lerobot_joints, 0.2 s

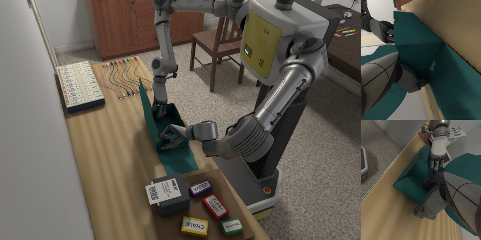R joints 68 59 -112 118 17 -20 29, 523 -141 34, 28 -8 -96, 10 99 -6, 45, tips 14 20 134, 26 82 135, 7 81 135, -11 42 72. L joints 68 44 -123 106 -40 -52 63, 568 80 28, 82 10 -56, -10 99 2, 0, tips 17 -43 133, 26 -57 134, 7 -56 134, -11 -46 60. Torso joints 757. Base. Camera 778 806 911, -27 -67 -69, -94 35 3
{"right_j1.pos": 68.2, "right_j2.pos": 59.4, "right_j3.pos": -111.6, "right_j4.pos": 117.5, "right_j5.pos": 17.0, "right_j6.pos": -20.3, "right_j7.pos": 29.4, "right_grip.pos": 44, "right_thumb_x.pos": 13.6, "right_thumb_y.pos": 20.0, "right_thumb_z.pos": 133.5, "right_index_x.pos": 25.6, "right_index_y.pos": 82.0, "right_index_z.pos": 135.1, "right_middle_x.pos": 6.9, "right_middle_y.pos": 80.8, "right_middle_z.pos": 135.3, "right_ring_x.pos": -10.8, "right_ring_y.pos": 41.8, "right_ring_z.pos": 71.9, "left_j1.pos": 67.6, "left_j2.pos": 43.7, "left_j3.pos": -123.1, "left_j4.pos": 106.1, "left_j5.pos": -40.0, "left_j6.pos": -52.1, "left_j7.pos": 63.3, "left_grip.pos": 0, "left_thumb_x.pos": 17.4, "left_thumb_y.pos": -42.7, "left_thumb_z.pos": 132.9, "left_index_x.pos": 26.0, "left_index_y.pos": -56.9, "left_index_z.pos": 134.3, "left_middle_x.pos": 6.6, "left_middle_y.pos": -55.5, "left_middle_z.pos": 133.7, "left_ring_x.pos": -10.7, "left_ring_y.pos": -46.4, "left_ring_z.pos": 59.9, "t1.pos": 757.1, "forward.pos": 0.0, "left.pos": 0.0, "turn_left.pos": 0.0}

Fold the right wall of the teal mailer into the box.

{"right_j1.pos": 71.1, "right_j2.pos": 58.9, "right_j3.pos": -114.0, "right_j4.pos": 117.4, "right_j5.pos": 19.3, "right_j6.pos": -19.0, "right_j7.pos": 29.9, "right_grip.pos": 43, "right_thumb_x.pos": 13.3, "right_thumb_y.pos": 20.8, "right_thumb_z.pos": 133.5, "right_index_x.pos": 25.6, "right_index_y.pos": 81.7, "right_index_z.pos": 135.0, "right_middle_x.pos": 6.9, "right_middle_y.pos": 80.8, "right_middle_z.pos": 135.3, "right_ring_x.pos": -11.5, "right_ring_y.pos": 46.0, "right_ring_z.pos": 83.4, "left_j1.pos": 67.8, "left_j2.pos": 43.8, "left_j3.pos": -123.2, "left_j4.pos": 106.4, "left_j5.pos": -39.8, "left_j6.pos": -52.2, "left_j7.pos": 63.2, "left_grip.pos": 0, "left_thumb_x.pos": 21.4, "left_thumb_y.pos": -66.8, "left_thumb_z.pos": 121.8, "left_index_x.pos": 22.1, "left_index_y.pos": -44.8, "left_index_z.pos": 129.4, "left_middle_x.pos": 5.8, "left_middle_y.pos": -44.9, "left_middle_z.pos": 127.7, "left_ring_x.pos": -10.6, "left_ring_y.pos": -45.6, "left_ring_z.pos": 60.6, "t1.pos": 755.2, "forward.pos": 0.0, "left.pos": 0.0, "turn_left.pos": 0.0}
